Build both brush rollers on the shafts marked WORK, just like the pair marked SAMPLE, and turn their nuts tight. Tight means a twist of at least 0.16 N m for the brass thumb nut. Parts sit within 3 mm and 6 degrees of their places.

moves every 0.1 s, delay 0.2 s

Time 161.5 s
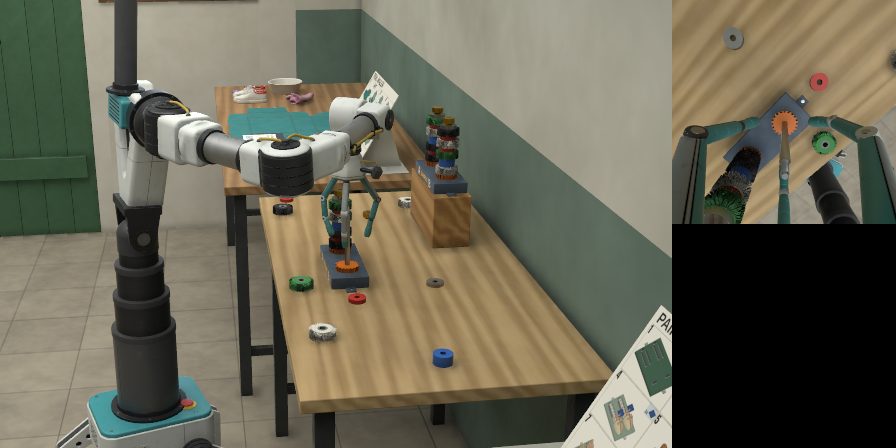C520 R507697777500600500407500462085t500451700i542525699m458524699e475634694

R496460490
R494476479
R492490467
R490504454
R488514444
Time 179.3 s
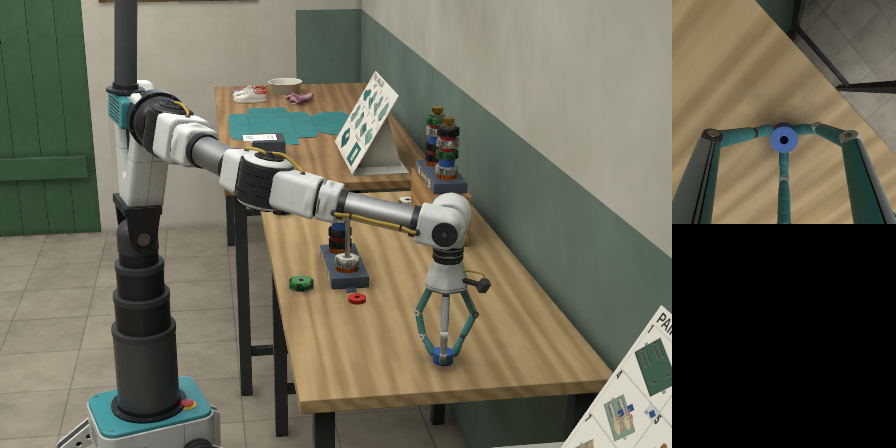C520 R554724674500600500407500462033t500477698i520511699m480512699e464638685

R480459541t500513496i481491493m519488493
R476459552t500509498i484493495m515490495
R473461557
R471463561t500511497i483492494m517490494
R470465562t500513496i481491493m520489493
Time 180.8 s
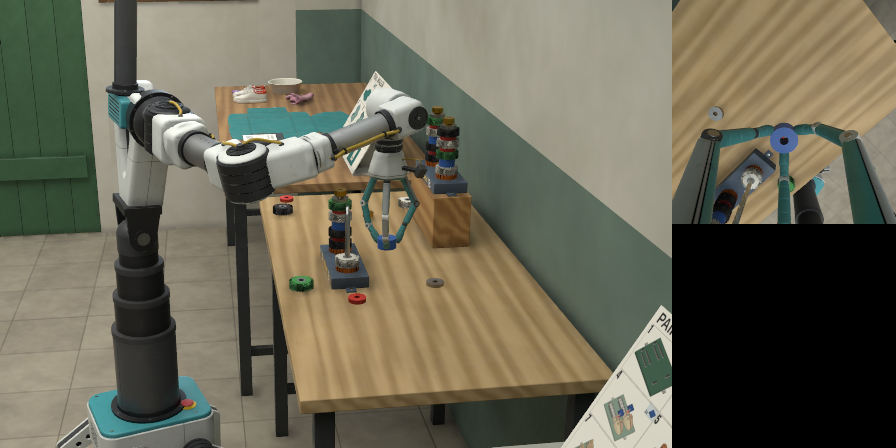C520 R526686736500600500407500462033t500477698i519511699m480512699e460633682

R468479567
R468483567
R470488563e530495526
R473492556
R479495542
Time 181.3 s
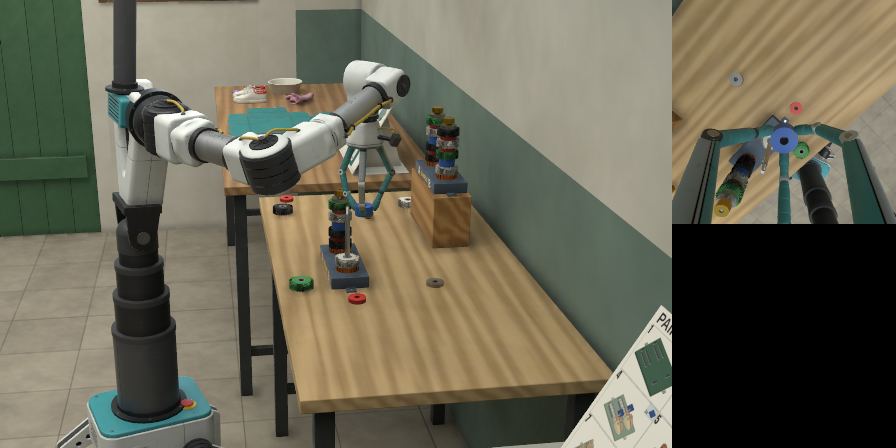C520 R514677762500600500407500462033t500477698i519511699m480512699e472631691

R485497529
R491498517
hold
hold
hold
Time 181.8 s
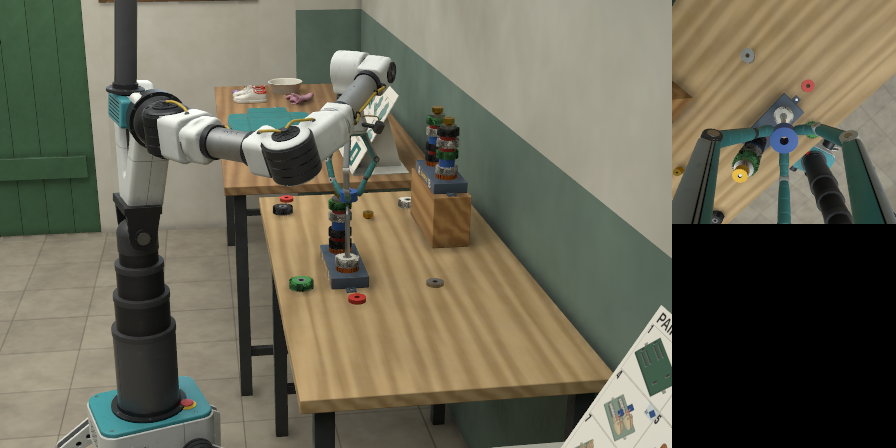C520 R508676776500600500407500462033t500477698i519511699m480512699e478630698

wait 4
R499499500
hold
Rt500514496i476490491m524487490
hold
hold
R498504500
R498510499
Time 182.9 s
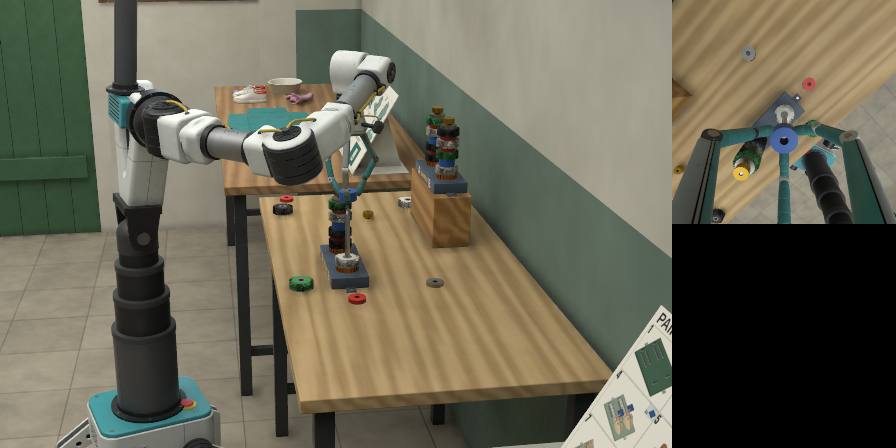C520 R507676777500600500407500462033t500477698i519512699m480512698e478630697

R498517499
R498521500
R498525500
R498529501
R498538500
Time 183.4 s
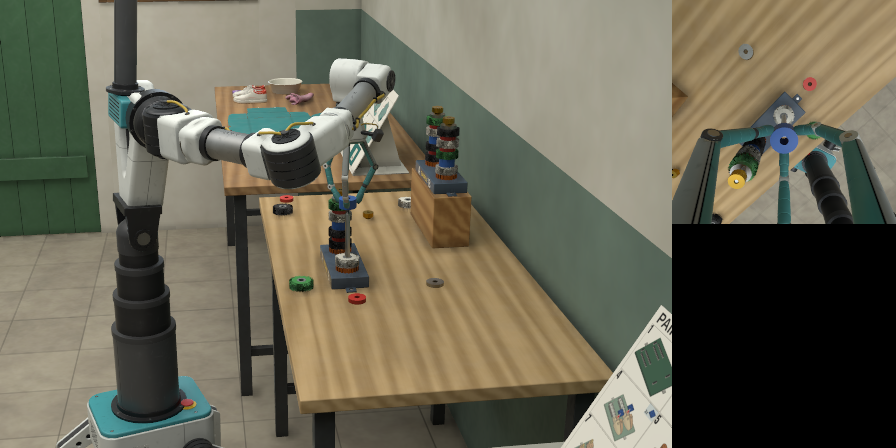C520 R507683776500600500407500462033t500477698i519512699m480512698e477632696

R498547501
R499552500
R499551501
R499544500
R498536501
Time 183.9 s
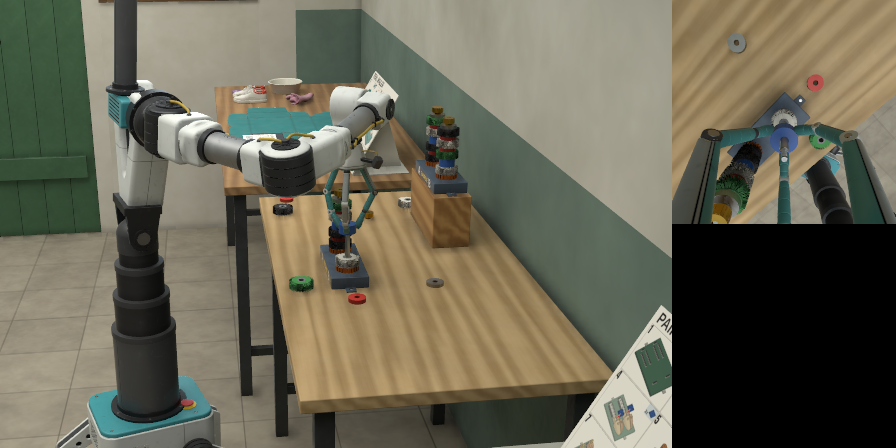C520 R507701776499600500407499462033t500477698i519512698m480512698e475636694

R498525500
R498517500
hold
hold
R499500501
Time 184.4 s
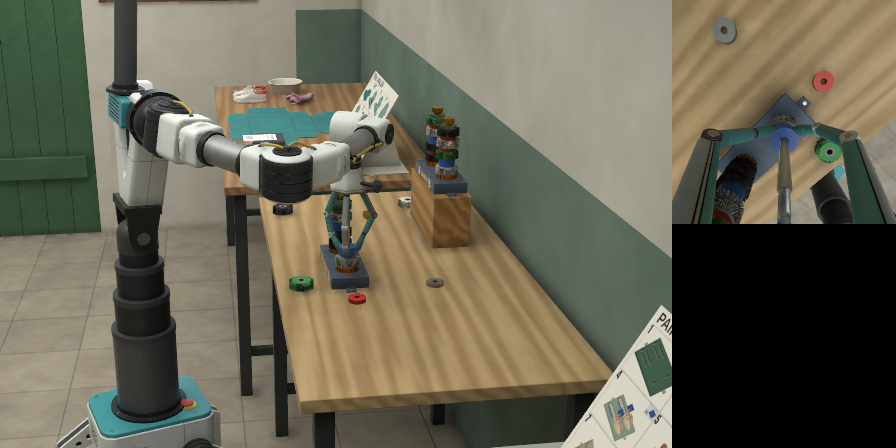C520 R507711776500600500407500462033t500477698i519512698m480512698e475639694

hold
R499499501
hold
Rt500510498i482493494m519490494
R499498501t500503499i494497498m507497498
R499497501t500499500i501500500m499500500
Rt500499500i501501500m499501500
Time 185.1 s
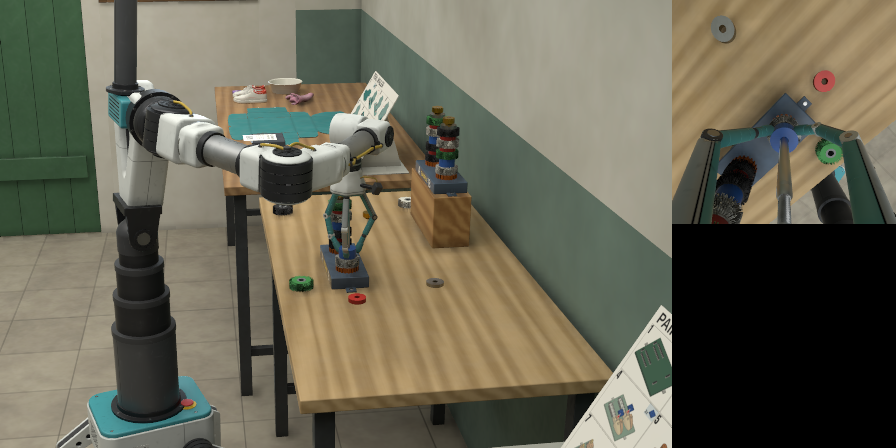C520 R507712776500600500407500462034t500476698i519512699m479512699e475639694

R499496500t500499500i501501500m499501500
R498491500t500498500i501501500m499501500e497494496
R498483500t500495500i505503500m495502500
R498469501t500494500i506503500m495502500
R498455501t500496501
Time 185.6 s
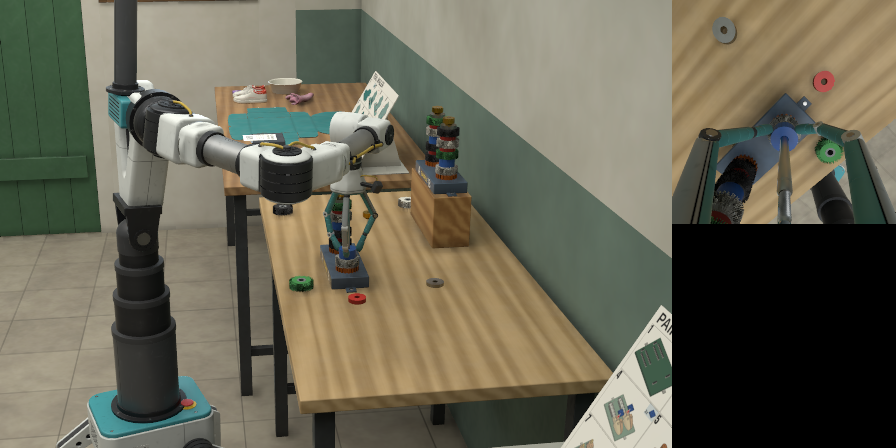C520 R507710776500600500407500462042t500472698i523514699m476514699e475638694

R499441501t500498501
R498433500i501500501m499501501
R498431500
R498435501
R498448501
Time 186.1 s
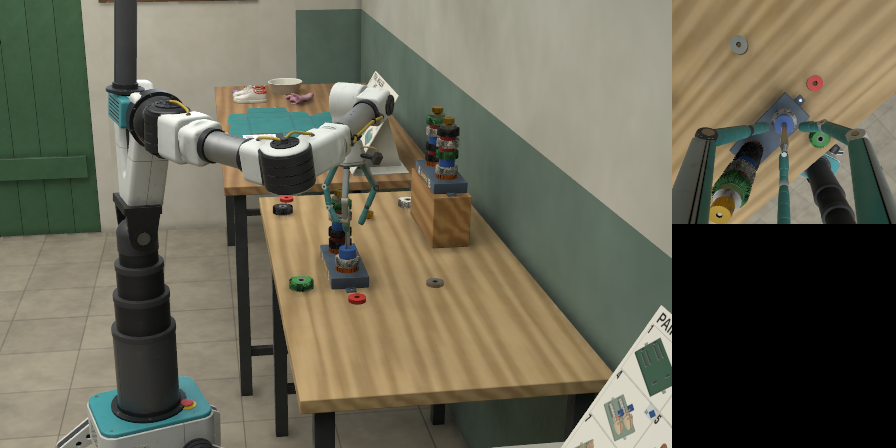C520 R507689776500600500407500462052t500468699i528516700m472516700e476633695

R498463501
R498478500
hold
hold
R499498501
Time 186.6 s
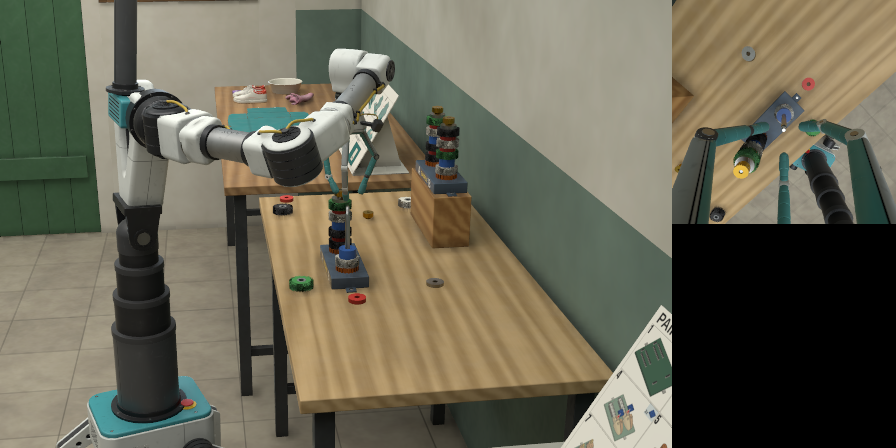C520 R507675776500600500407500462052t500468699i528516700m472517700e478630697

hold
hold
B501503501
B504512505
B507526511
B511540516
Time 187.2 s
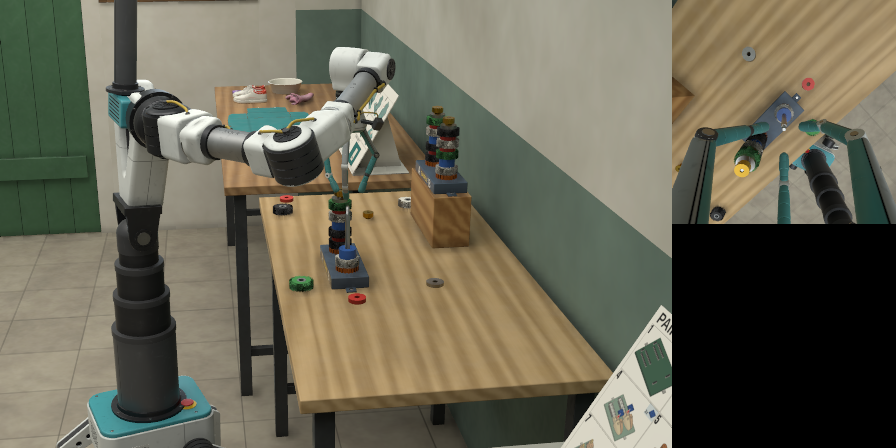C520 R507675778500600501408500462052t500468699i528516700m472516700e479630700

R496497508499500499500 B514550520
B516557523
B517560525
B517560525
R500499498 B516556524
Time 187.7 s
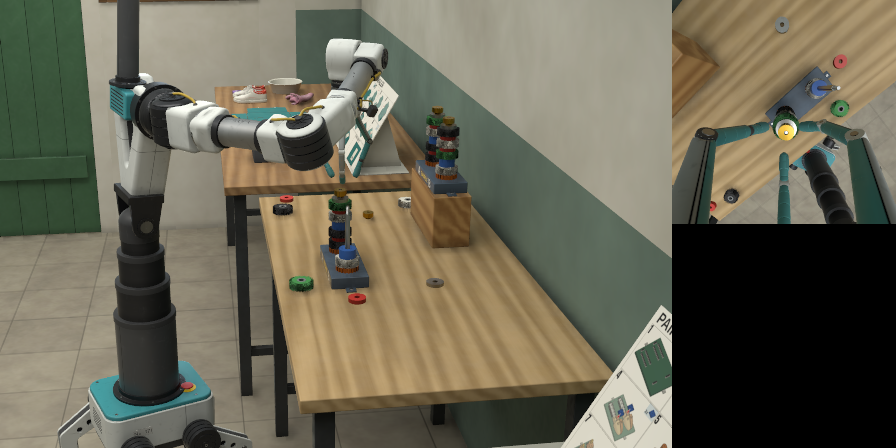C520 R503674816500600500411500455052t500468699i528516700m472516700e482629736

B514550521
B512540517
B508529512
B504515507
hold
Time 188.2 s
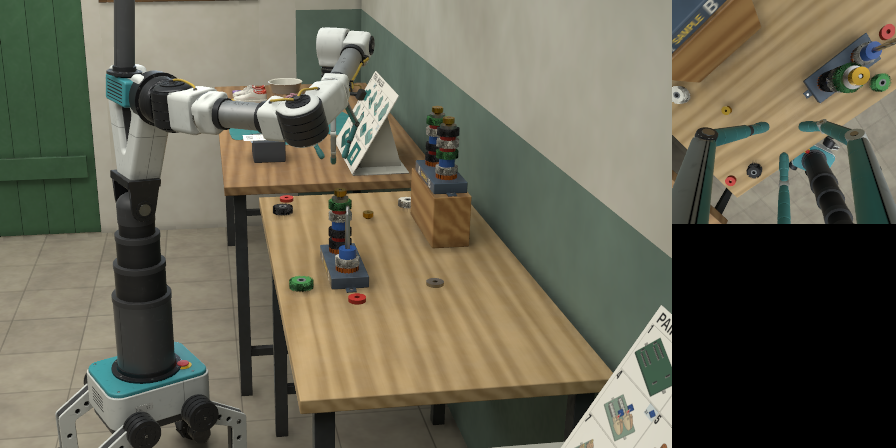C520 R498674850500600499414500449052t500468699i528516700m472516700e481630766

hold
hold
hold
hold
hold
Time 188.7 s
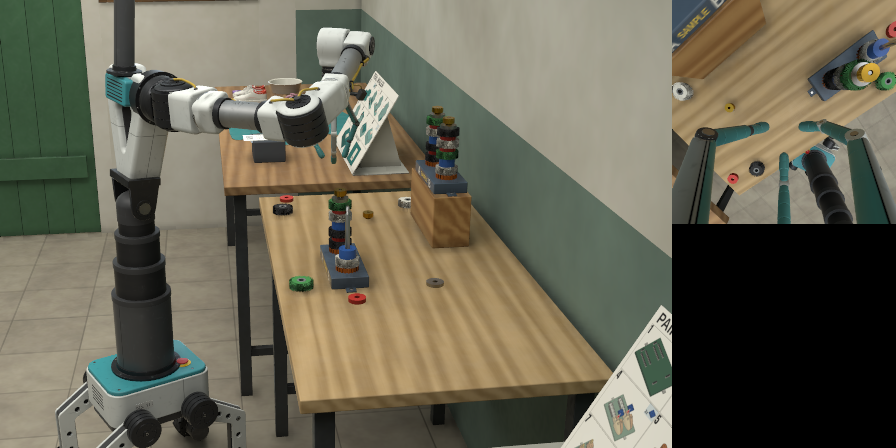C520 R499675849500600500414500449052t500468699i528516700m472516700e481630767

hold
hold
hold
R498499499t500499501i501500500
R497499494t500494501i506503500m495503500
R495499486t500488500i510506500m490506500
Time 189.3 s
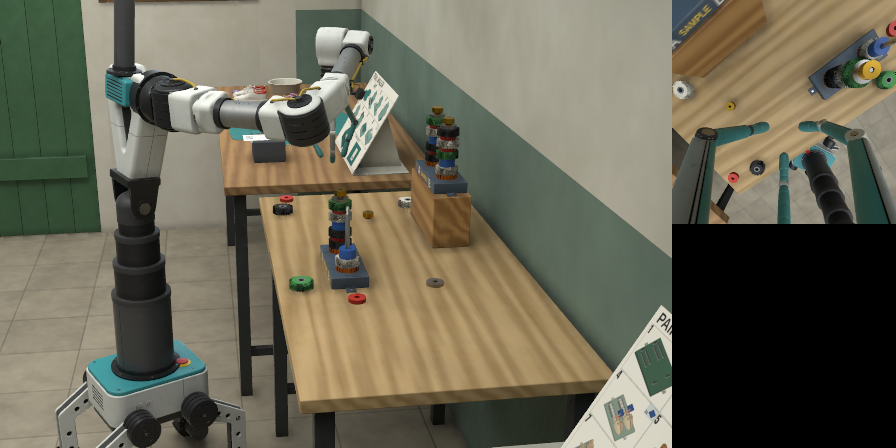C520 R498674850500600500414500449052t500468699i528516700m472516700e481630768

R492500471500499500500t500485500i513508500m487508500
R489500456500497500500
R486501442500495500500
R484501433500493500500
R483501429500491500500
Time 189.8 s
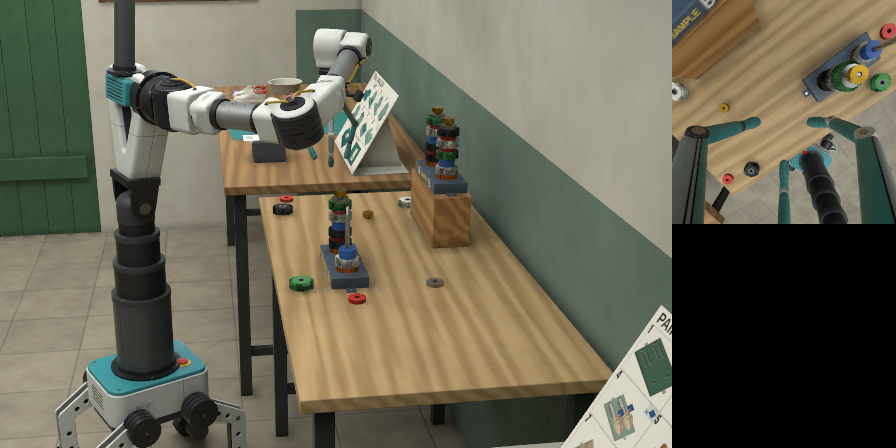C520 R496675838501600500415501447085t500451700i542524700m458525700e473631757

R483500428499490500500
R483500429499490500500
R483500431499491500500e431504458
R484504434500491500500e429504463
R485509437500492500500e427496468
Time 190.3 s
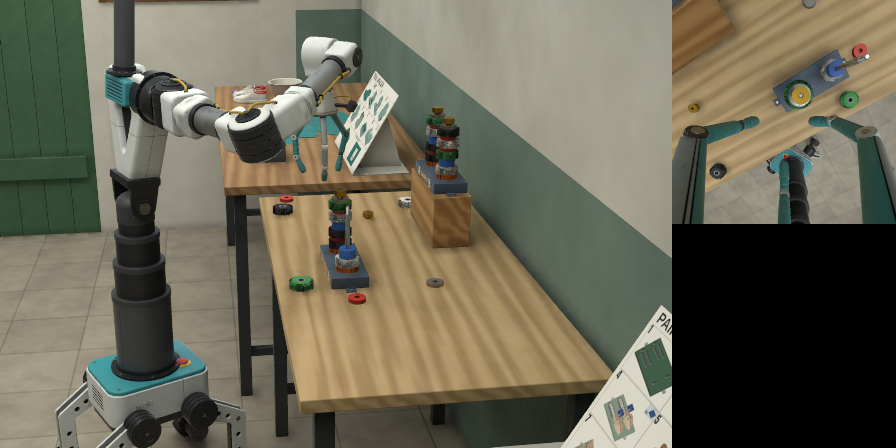C520 R490676813501600500422501437085t500451700i542525700m458525700e448632737

R486516442500492500500e427485474
R487522446499492500500e429476480
R488530450499492500500
R489537453499492500500
R490546456499492500500
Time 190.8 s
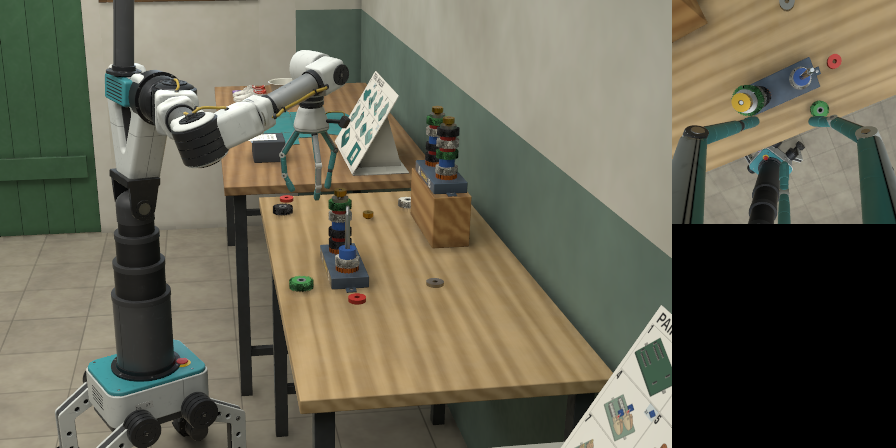C520 R485681789500600501430501429085t500451700i542525700m458525700e421627727

R490553459500491500500
R491558463500492499500e465504497
R491560467500493499500e472507498
R493556473500495499500e479508498
R494548479e487506499
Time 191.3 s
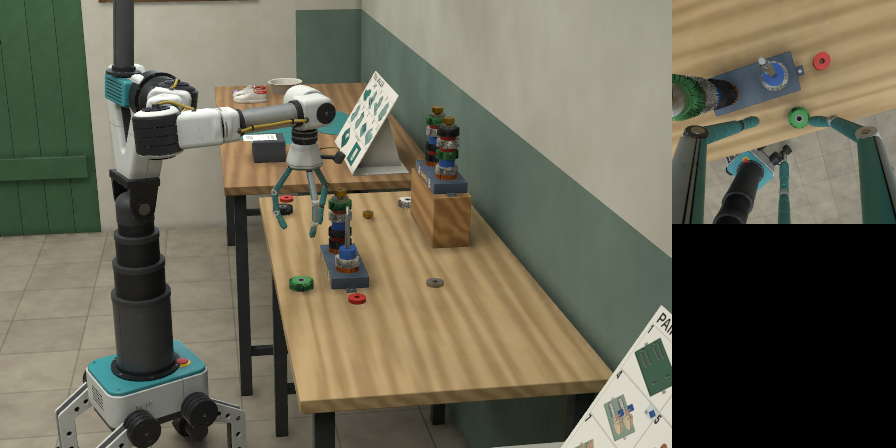C520 R482701773500600500438500422085t500451700i542525700m458525700e405627725

R496536487e495505500
R497524493
R498513497
R499506499
hold
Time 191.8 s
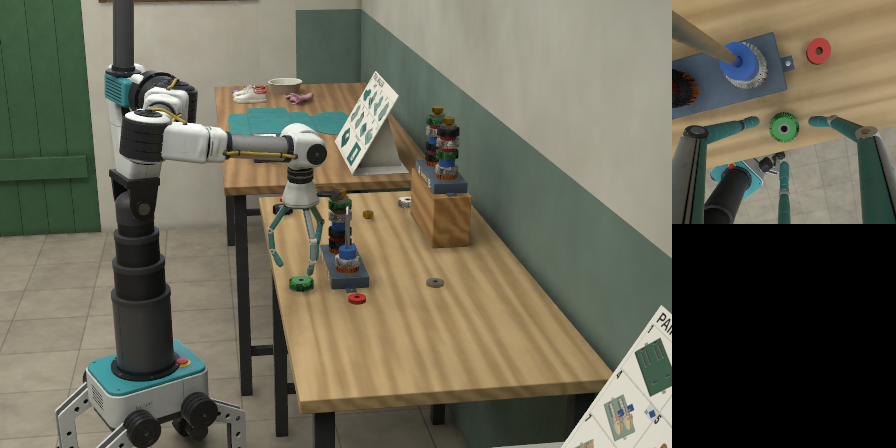C520 R480717766500600500441500419085t500451700i542525700m458525700e402628725

hold
R499499501
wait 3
R499504502t500505500i496497500m504497500
R499511504
R500518504t500505500i496498500m504497500
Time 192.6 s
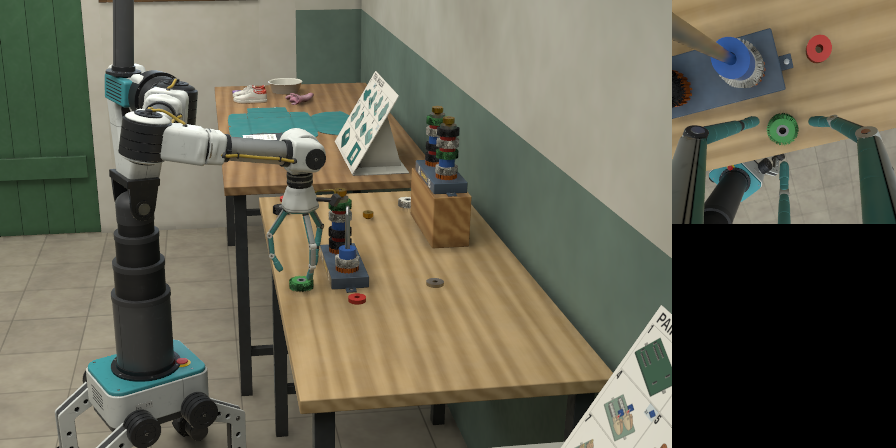C520 R480718765500600500441501419085t500451700i542525700m458525700e402628725

R500522504t500505500i495498500m504497500
R500519503t500506499i493496499m507496499
R499514502t500502500i498499500m502499500
R499508501
Rt500499500e502504500
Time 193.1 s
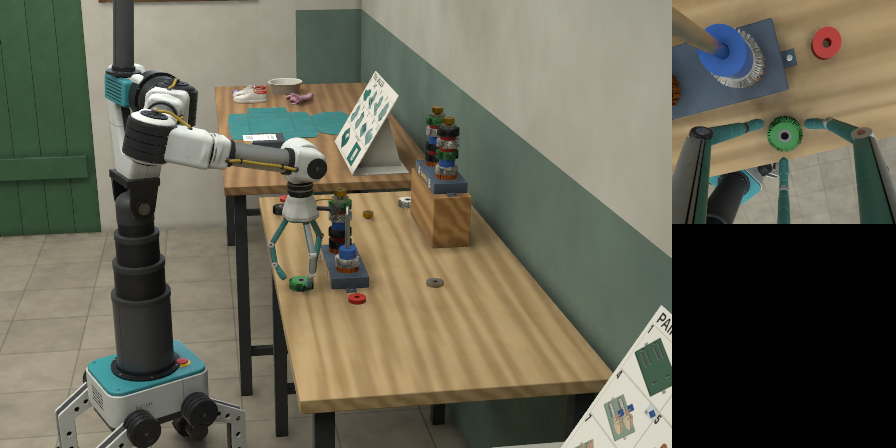C520 R480726766500600500441500419065t500461699i534519699m466519699e404629725

hold
hold
hold
hold
R499499501t500506500i495497500m505497500
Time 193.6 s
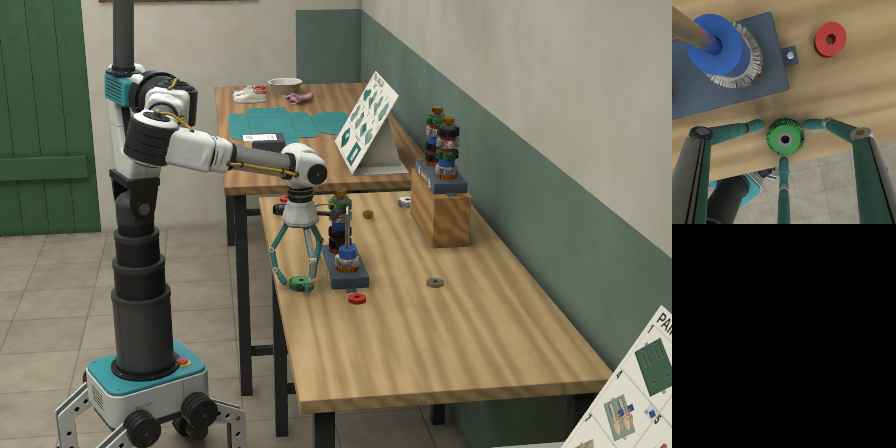C520 R480727766500600500441500419068t500460700i535520700m465520700e405629725

R499500501t500511500i491495500m509495500
Rt500505499i493496499m507496499
Rt500501500i499499500m501500500
Rt500506499i492495498m508496498
R499498501t500515497i482490495m518490495
R499494501t500521495i473485492m527485492
R500486501
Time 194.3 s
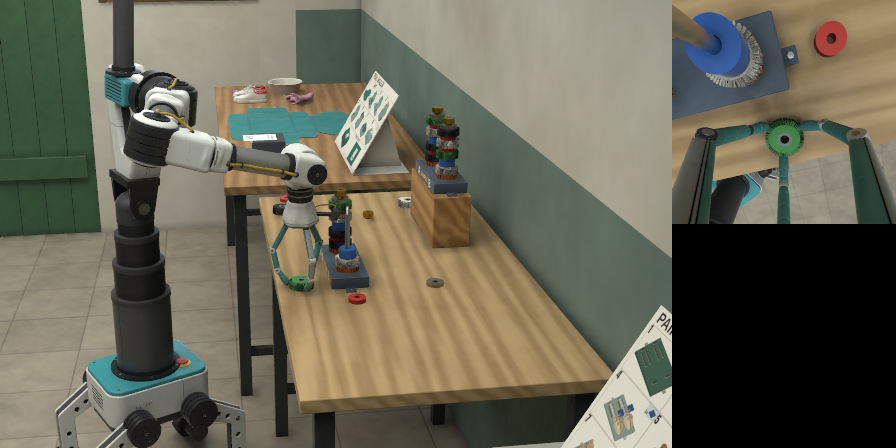C520 R480728767500600500441501419053t500469699i529517699m471516699e405629725

R502473501t500518495i473485492e497499500
R504460502e497498500
R509447504e502497500
R513439506e510496501
R517435507e516495501
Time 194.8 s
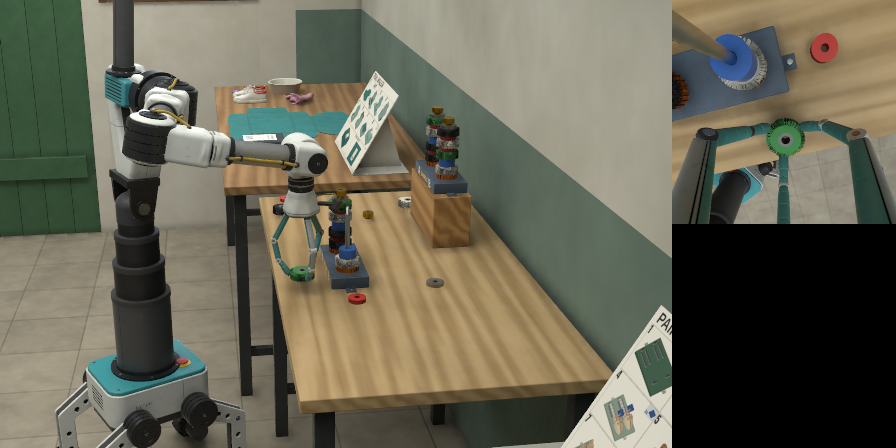C520 R481717767501600500441501419051t500470698i529517699m471516699e403628725

R519434508t500517496m527487492e522496502
R520433508e527496503
R520435509e528495503
R518441508e529496504
R515449507e526491505
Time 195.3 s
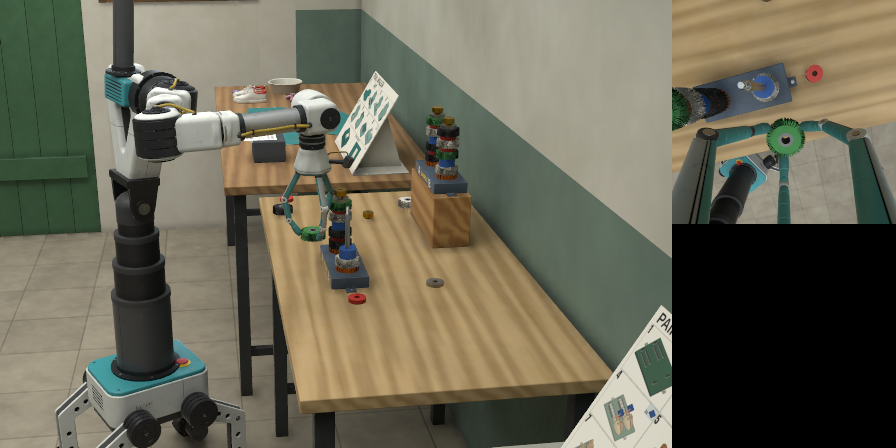C520 R489692769501600500441501419051t500470698i529517699m472516699e411627725

R511461506e518488504
R508472504e513487504
hold
hold
R500496501
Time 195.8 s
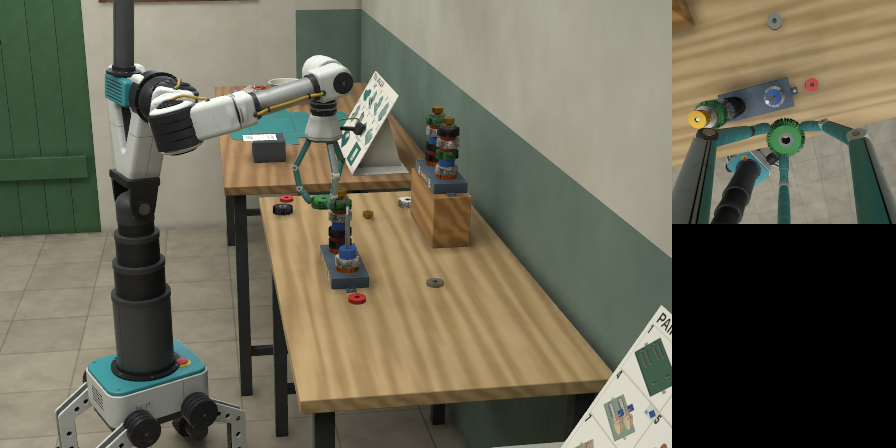C520 R494677771500600500441500419051t500470698i529517699m472516699e418623727

hold
hold
Ri473486492m527488492
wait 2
R503499503
R510499506
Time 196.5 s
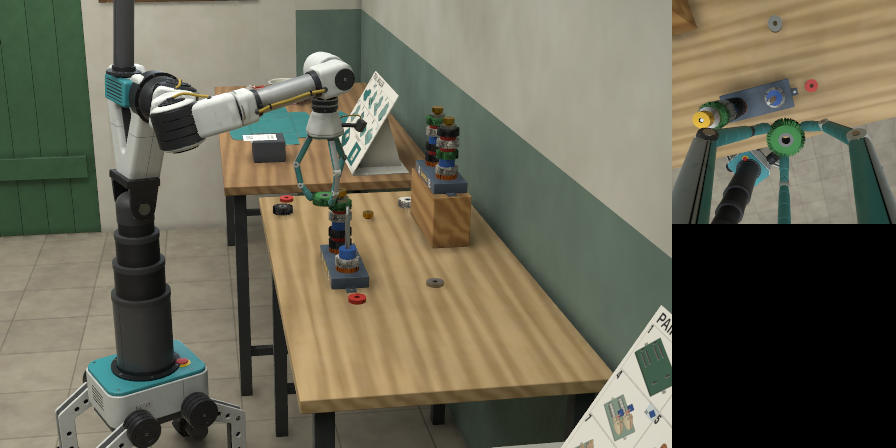C520 R494677771500600500441500419051t500471698i529517699m472517699e418622727

R522499511
R531500515
R533503515
R528507514
R517512509
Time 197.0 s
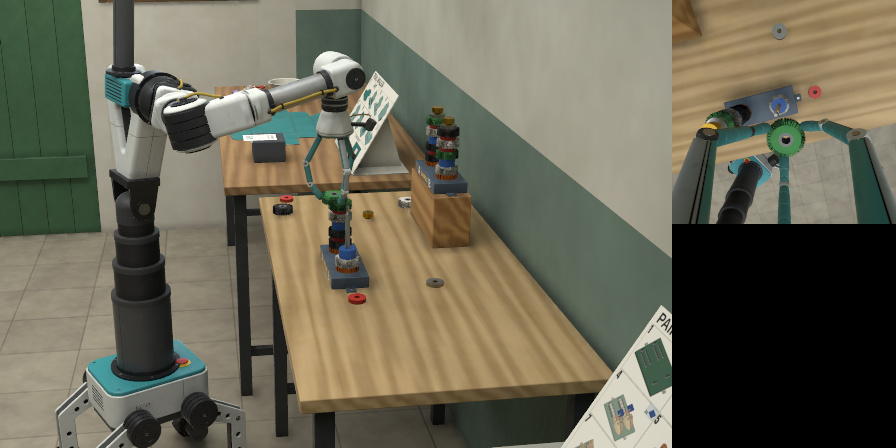C520 R502677775500600500441500419051t500471698i529517699m472517699e428623729

R508517505
R502521502
R499524501
R498531500i472487492m527488492
R499538500e496503498
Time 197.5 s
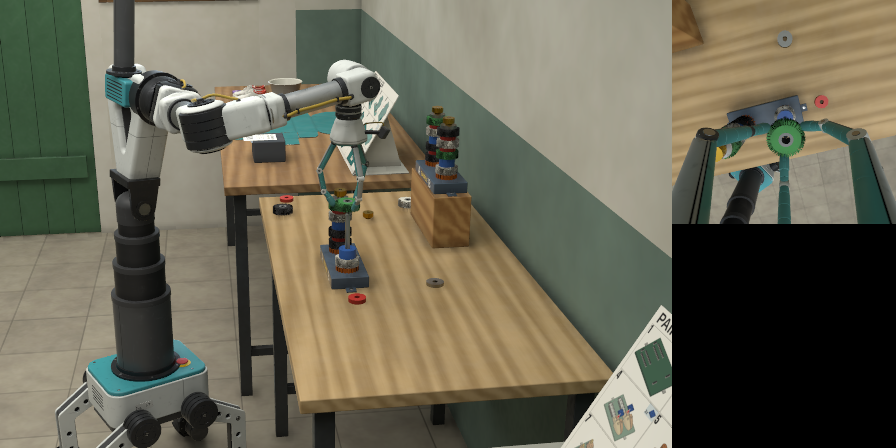C520 R507684777500600500441500419051t500471698i529517699m472517699e432623730

R498543500e498504499
R499543501
R499537501
R499530500
R498521500
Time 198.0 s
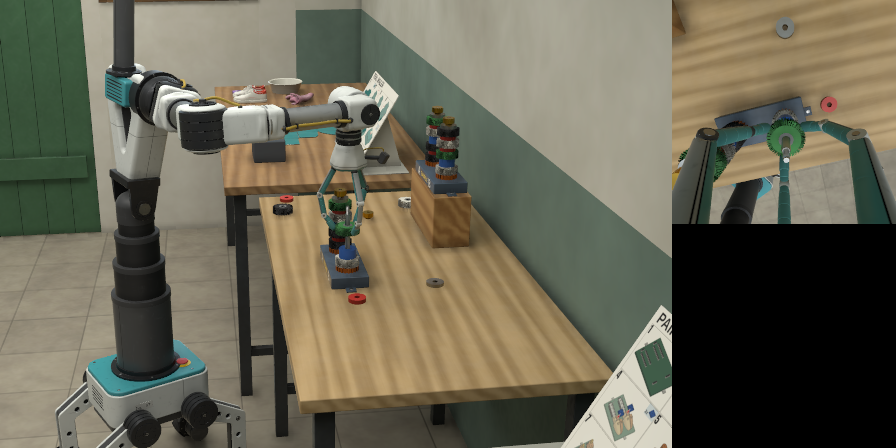C520 R507700777500600500441500419051t500471698i529518699m472517699e431624730

R498514500
R498508500t500516496m528489492
hold
hold
hold
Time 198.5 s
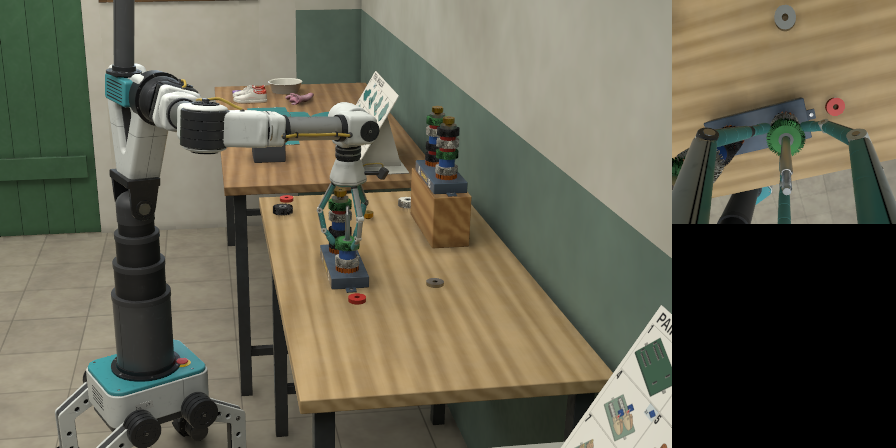C520 R507707777500600500441500419051t500471698i529518699m472517699e431624730

R499498501t500512498i479490495m521492495
R499497501t500504499i493497499m507497499
Rt500499500i501500500m499500500
R499496500t500499500i501500500m499500500
R499490500t500498500i501501500m499501500
R498482500t500498500i501501500m499501500
R498467501t500493500i504503500m496503500
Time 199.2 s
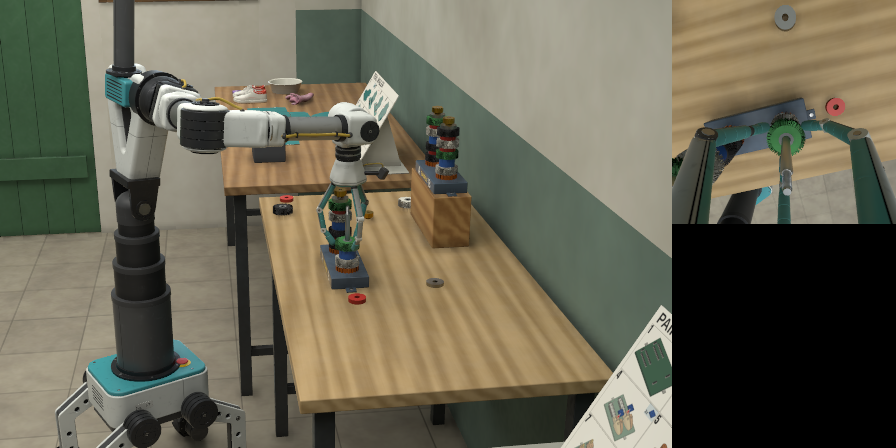C520 R507706777500600500441500419056t500468699i531519700m469518700e431624730

R498453501t500493501i504502500m495503500e500501500
R499444501t500494501m496502500e503502501
R499445499i501500500
R500459492
R501478484
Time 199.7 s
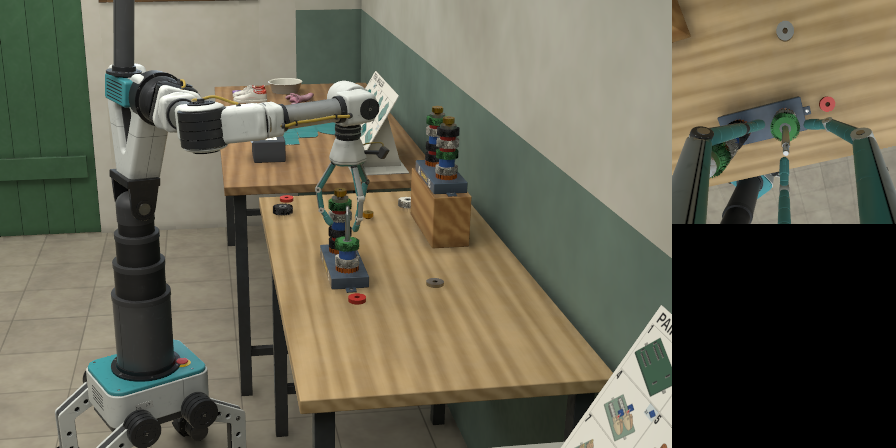C520 R508690777501600500441501419069t500460700i535521700m465521700e431624730

R503503472
R506524463
R507540456
R508550453499500500500m500499500e489504496
R507555453
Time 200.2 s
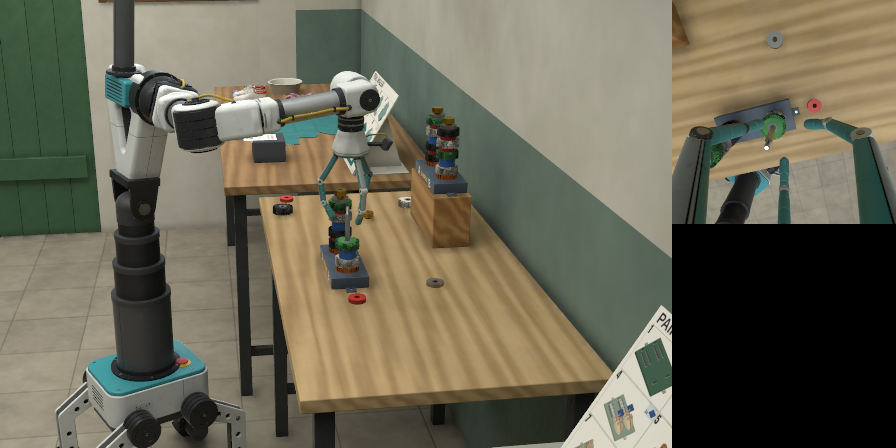C520 R509691767500600501441501419069t500460700i535521700m464521700e428623729

R507556456
R505553462
R503546470
R502534480
R500524489
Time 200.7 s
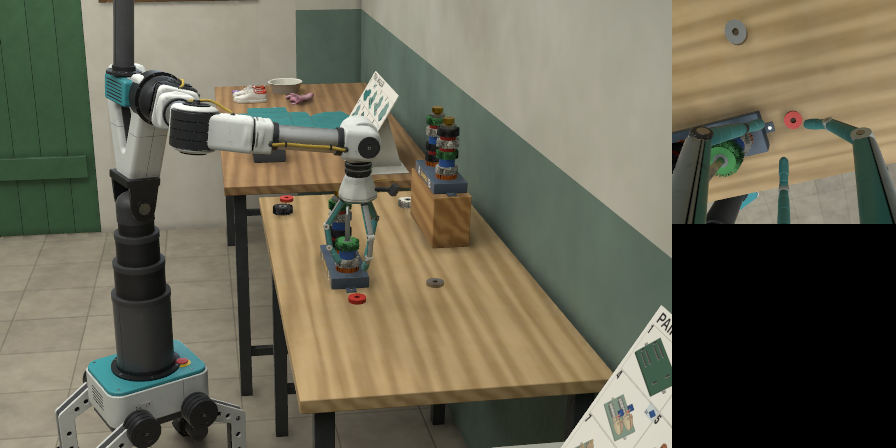C520 R512712750500600500441500419069t500460700i535521700m464520700e426624729

R500513495
hold
hold
hold
hold
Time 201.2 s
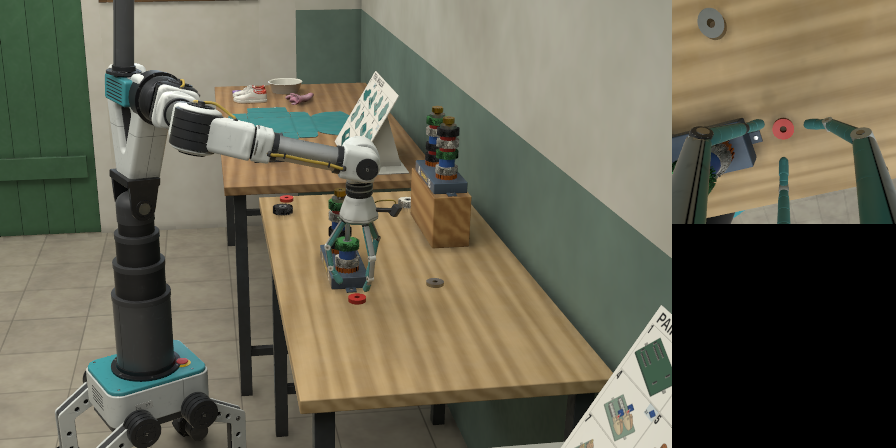C520 R513718747500600500441500419069t500460700i535521700m464520700e427625729

hold
hold
R498498502
hold
hold
R499498501
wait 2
R499505501t500505500i496497500m505498500
R498513501
R498521501t500505500i495497500m505498500e506508501
